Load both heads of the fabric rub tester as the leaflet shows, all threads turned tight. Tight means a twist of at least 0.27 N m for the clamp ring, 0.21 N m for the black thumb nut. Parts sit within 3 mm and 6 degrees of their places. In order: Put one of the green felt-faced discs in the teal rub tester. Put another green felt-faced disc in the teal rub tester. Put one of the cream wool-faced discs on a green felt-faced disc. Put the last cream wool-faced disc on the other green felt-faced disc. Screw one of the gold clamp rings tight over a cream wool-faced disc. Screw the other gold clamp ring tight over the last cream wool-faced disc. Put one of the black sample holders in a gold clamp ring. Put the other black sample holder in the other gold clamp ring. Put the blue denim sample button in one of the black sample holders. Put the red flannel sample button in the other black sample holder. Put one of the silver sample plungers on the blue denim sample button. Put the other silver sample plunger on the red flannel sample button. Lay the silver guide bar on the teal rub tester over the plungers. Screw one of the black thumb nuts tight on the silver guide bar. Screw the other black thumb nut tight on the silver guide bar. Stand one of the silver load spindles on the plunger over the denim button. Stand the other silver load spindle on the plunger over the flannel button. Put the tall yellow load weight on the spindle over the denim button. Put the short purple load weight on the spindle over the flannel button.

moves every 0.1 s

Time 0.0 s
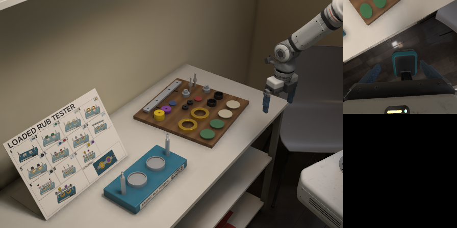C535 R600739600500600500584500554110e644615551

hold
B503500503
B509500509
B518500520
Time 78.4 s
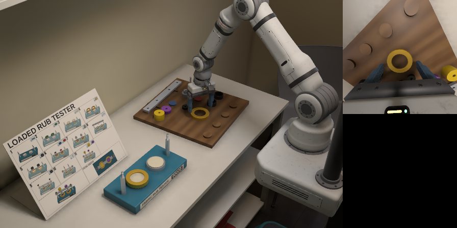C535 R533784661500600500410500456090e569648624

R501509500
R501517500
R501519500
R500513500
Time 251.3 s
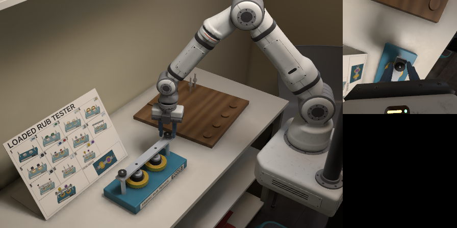C535 R499764588500600500600500494037e558635578

R500499500501445500500
R500500500501445500500
R501500500500445500500
R501500500500445500500
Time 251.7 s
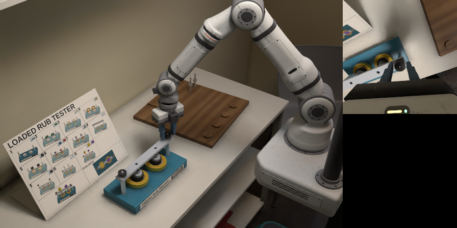C535 R499764588500600500575500566037e558635578

R500500500500445500500
R500500500500444499500
R500500500501444499500
R500500500501445500500
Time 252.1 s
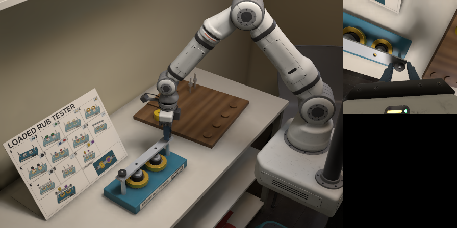C535 R499764588500600500506500600037e558635578

R500499500500445500500
R500499500500445500500
R500500500500445500500
R500500500500445500500
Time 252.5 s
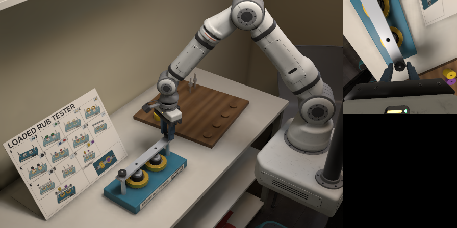C535 R499764588500600500434500575037e558635578

R500500500500445500500
R500500500501445500500
R501500500501444500500
R500500500500444500500
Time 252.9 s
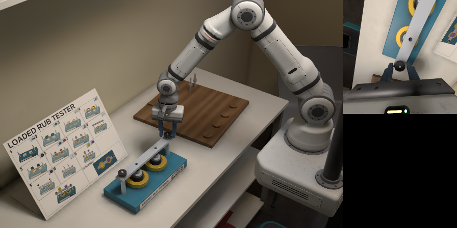C535 R499764588500600500401500516037e558635578

R500500500500445500500
R500500500500445500500
R500499499501445500500
R500499500501457500500
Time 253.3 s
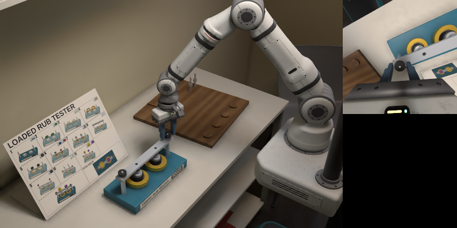C535 R499764587500600500424500435037e558635578

R500500500500477500500
hold
hold
R500499500500501500480
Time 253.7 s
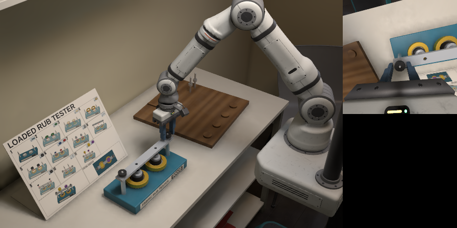C535 R499764588500600500432500426037e558635578

hold
hold
hold
hold
hold
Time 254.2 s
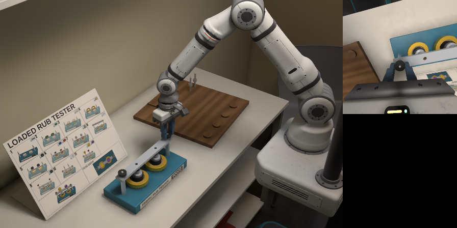C535 R499764588500600500432500427027e558635578

R500500500500512500500
R500500500500532500500
R500500500500548500500
R500500500500554500500
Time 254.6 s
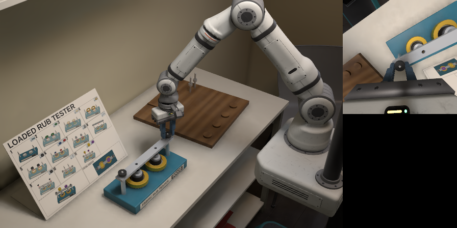C535 R499764588500600500409500458027e558635578

R500500500500555500500
R500500500500556500500
R500500500500556500500
R500500500500555501500
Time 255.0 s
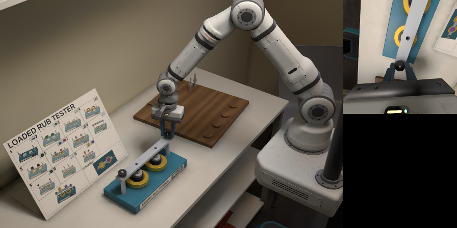C535 R499764588500600500406500535027e558635578

R500500500500555501500
R500500500500555501500
R500500500500555501500
R500500500500555501500
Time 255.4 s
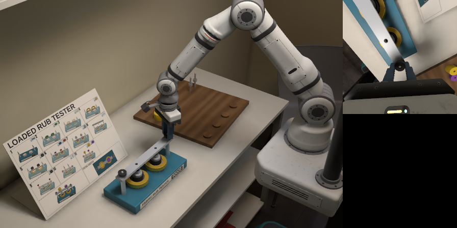C535 R499764588500600500458500591027e558635578

R500500500500556501500
R500500500500556501500
R500500500500555501500
R500500500500555501500
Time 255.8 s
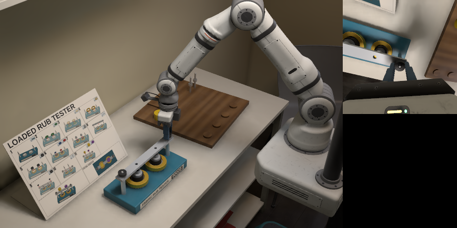C535 R499764587500600500534500594027e558635578

R500500500500555501500
R500500500500555501500
R500500501500556501500
R500500501500556501500
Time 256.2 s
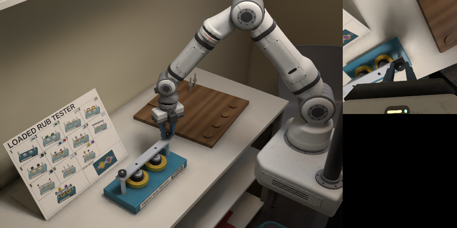C535 R499764587501600500591499542027e558635578

R500500501500555501500
R500500501500555501500
R500500501500555501500
R500500501500556501500
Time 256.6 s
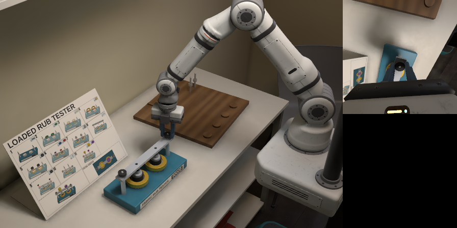C535 R499764587501600500597499475027e558635578

R500500501500556501500
R500500501500555501500
R500500501500555501500
R500500500500555501500
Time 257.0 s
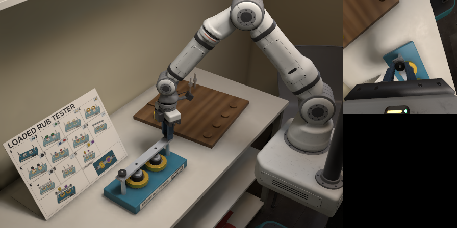C535 R499764587500600500542499409027e558635578

R500500500500544501500
R501500500500523500500
hold
hold
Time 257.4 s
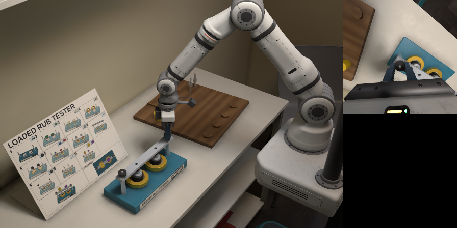C535 R499764588500600500504500400027e558635578

R501500500500500500510
hold
hold
hold
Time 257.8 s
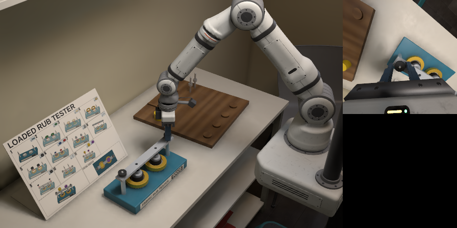C535 R499764588500600500504500400037e558635578

R499500500500496500500
R499500500501478500500
R500500500501458500500
R501500500500447500500
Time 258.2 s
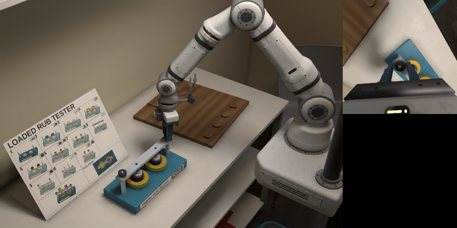C535 R499765587500600500542500409037e558635578

R500499500500445500500
R500499500500445500500
R500500500500445500500
R500500500500445500500
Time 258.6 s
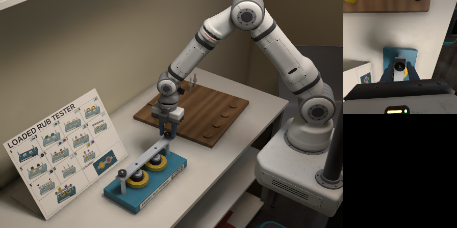C535 R499764588500600500594500465037e558635578

R500500500500445499500
R500500500500445499500
R500500500500445500500
R500500500500445500500
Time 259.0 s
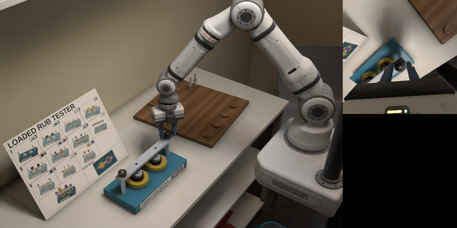C535 R499765588500600500591500541037e558635578

R501499500501445500500
R500500500501444500500
R500500500500444500500
R500500500500445500500
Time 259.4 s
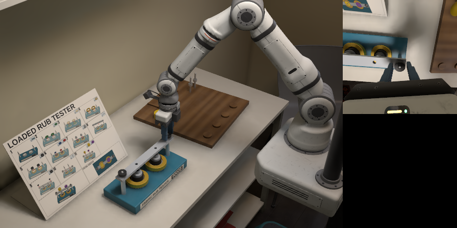C535 R499765588500600500535500594037e558635578

R500500500500445500500
R500499500500445500500
R500500500501445499500
R500500500501445500500
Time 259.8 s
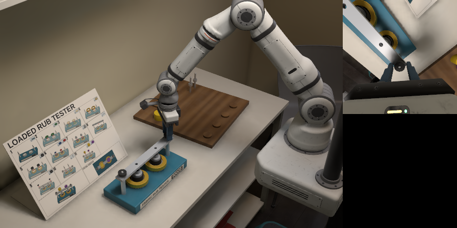C535 R499764588500600500468500595037e558635578

R501500499500445500500
R501499500500445500500
R500499500500445500500
R500500500501444500500
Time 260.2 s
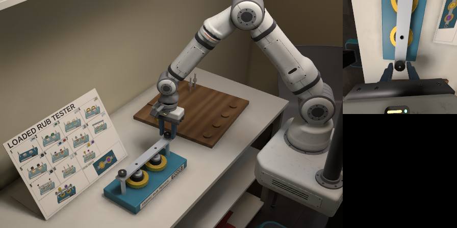C535 R499764587500600500406500535037e558635578

R500500500501444500500
R500500500500445500500
R500500500500445499500
R500500500501445500500
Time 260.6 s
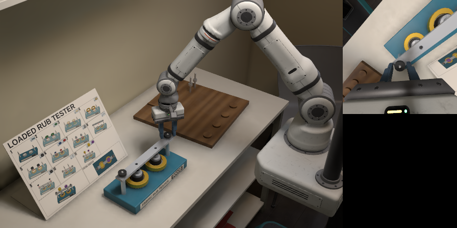C535 R499765588500600500409500459037e558635578

R500500500500448500500
R500499500500467500500
R500500500500487500500
R500500500
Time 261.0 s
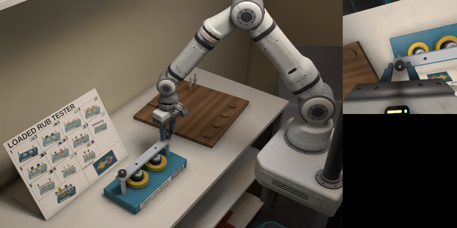C535 R499765588500600500432500427037e558635578

R501500500500500500480
hold
hold
hold
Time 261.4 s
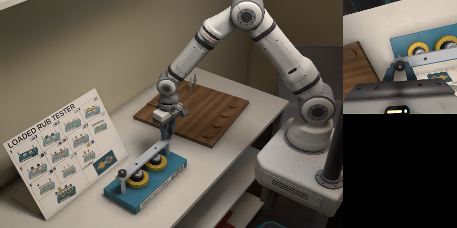C535 R499765588500600500432500427027e558635578

hold
hold
R500499500500503500500
R500500500500522500500
R500500500500542500500
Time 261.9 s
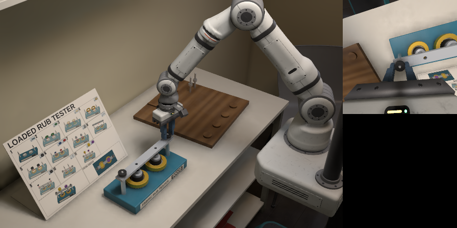C535 R499765588500600500424500435027e558635578

R500500500500553500500
R500500500500555500500
R500500500500555500500
R500500500500555501500
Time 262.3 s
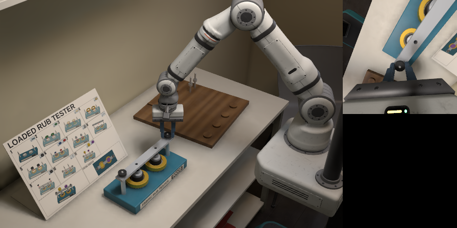C535 R499765588500600500400500506027e558635578

R500500500500555501500
R500500500500555501500
R500500500500555501500
R500500500500556501500
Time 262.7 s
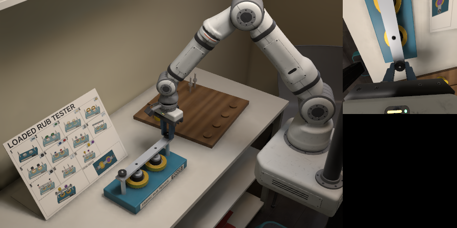C535 R499765588501600500433500574027e558636578

R500500500500556501500
R500500500500555501500
R500500500500555501500
R500500500500555501500
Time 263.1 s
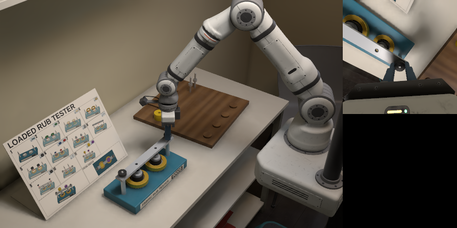C535 R499765588501600500505500600027e558636578

R500500500500555501500
R500500500500556501500
R500500500500556501500
R500500500500555501500
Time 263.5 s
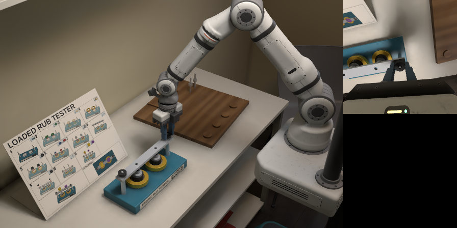C535 R499765587501600500575500566027e558636578

R500500500500555501500
R500500500500555501500
R500500500500555501500
R500500500500556501500
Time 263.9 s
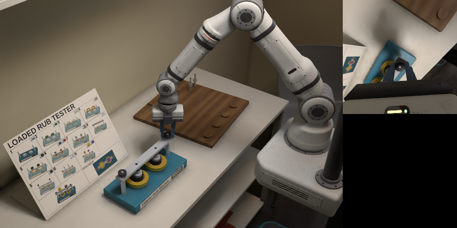C535 R499765587501600500600499495027e558636578

R500500500500556501500
R500500500500555501500
R500500500500555501500
R500500500501555501500
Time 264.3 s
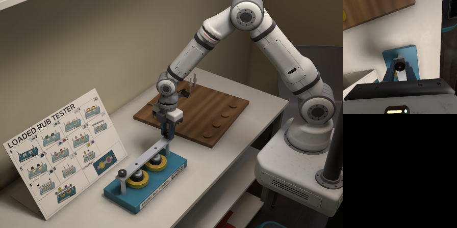C535 R499765587500600499567499425027e558636578

R500500500500555500500
R500500500500552500500
R500500500500534500500
hold
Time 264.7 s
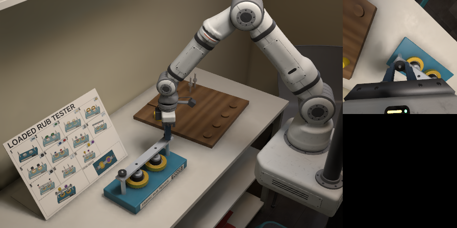C535 R499765588500600500506500400027e558636578

hold
hold
R500499500500500500510
hold
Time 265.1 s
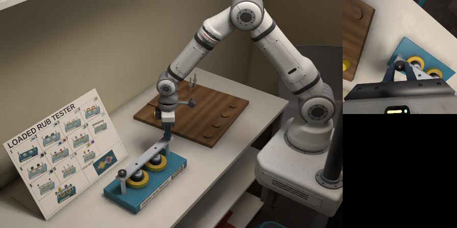C535 R499765588500600500504500400031e558636578

hold
hold
R500500500501488500500
R500500500501468500500
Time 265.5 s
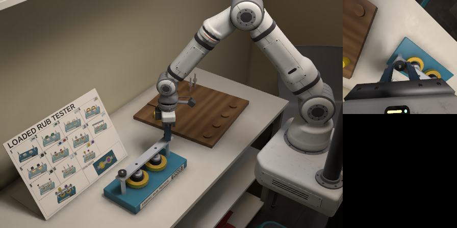C535 R499765588500600500515500401037e558636578

R501500500500452500500
R501500500500446500500
R500500500500445500500
R500500500500444500500
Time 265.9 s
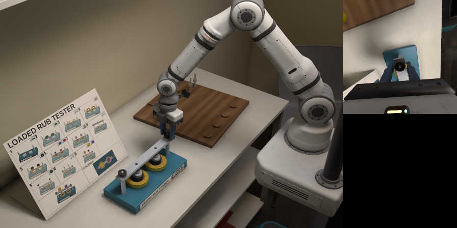C535 R499765587500600500579500439037e558635578

R500500500500444500500
R500500500500445500500
R500499500500445499500
R500500500501445499500
